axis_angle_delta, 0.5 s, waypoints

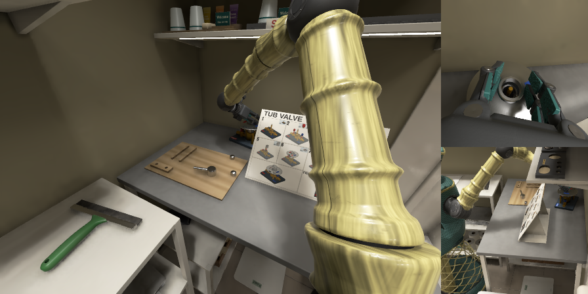R 802 -647 149, 11 -83 -55, -99 -13 0, 52. Base. Head -30 31. Camera 129 -47 494, 74 -43 -52, -51 -86 0

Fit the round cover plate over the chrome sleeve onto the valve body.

position: 0.0 0.1 -0.4; rotation: 0.92 -0.39 0.12 0.1; gripper: 4.2
